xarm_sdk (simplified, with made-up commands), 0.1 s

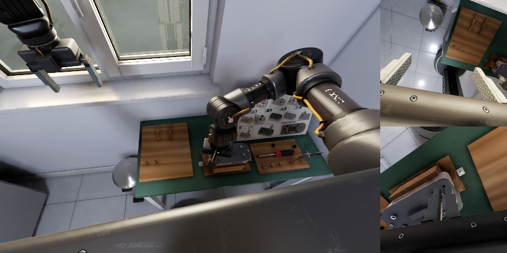R 360 -163 155, 0 0 -100, 35 94 0, 8. L 531 252 481, 0 0 -100, 0 -100 0, 110. Base. Camera 119 -12 801, 54 -10 -84, -18 -98 0
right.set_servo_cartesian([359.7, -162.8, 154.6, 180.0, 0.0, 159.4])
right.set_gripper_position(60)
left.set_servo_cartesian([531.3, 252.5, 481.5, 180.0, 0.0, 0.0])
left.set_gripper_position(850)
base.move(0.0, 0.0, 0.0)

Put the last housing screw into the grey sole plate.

right.set_servo_cartesian([359.9, -162.8, 153.5, 180.0, 0.0, 159.4])
right.set_gripper_position(0)
left.set_servo_cartesian([531.3, 252.3, 481.4, 180.0, 0.0, 0.0])
